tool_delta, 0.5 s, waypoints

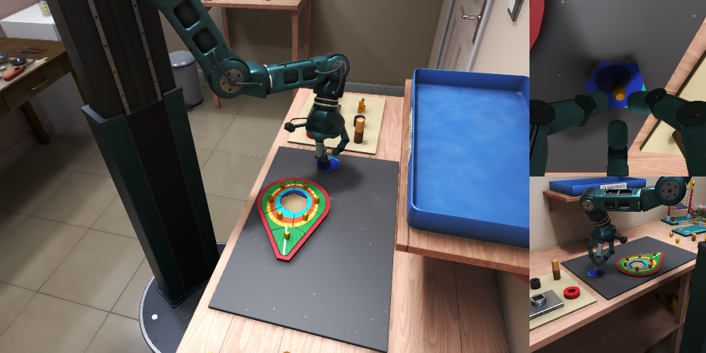R 136 657 842, 13 98 17, 46 -22 86, 21, tips 0 -19 152, 16 9 152, -17 10 152. Base. Camera 723, -4 66 75, 100 6 0

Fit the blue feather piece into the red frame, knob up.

R500506506496504505499t500501500i500500500m500500500
